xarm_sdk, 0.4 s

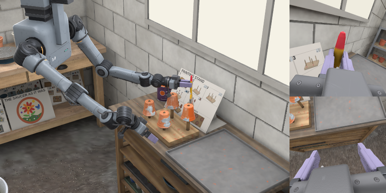R 735 -298 1177, 39 52 -76, 80 -59 0, 94. L 782 310 1173, 100 7 2, 7 -100 1, 20. Base. Camera 1303 -1848 2300, -31 82 -48, 94 35 -1
right.set_servo_cartesian([734.7, -297.8, 1177.3, 179.9, -40.2, 53.6])
right.set_gripper_position(850)
left.set_servo_cartesian([782.2, 310.2, 1172.9, 15.6, -88.6, 168.2])
left.set_gripper_position(182)
base.move(0.0, 0.0, 0.0)

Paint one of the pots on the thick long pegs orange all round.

right.set_servo_cartesian([734.5, -297.6, 1177.3, 179.9, -40.2, 53.6])
left.set_servo_cartesian([786.2, 285.4, 1172.2, 14.7, -88.6, 169.2])
left.set_gripper_position(1)
base.move(0.0, -0.1, 0.0)
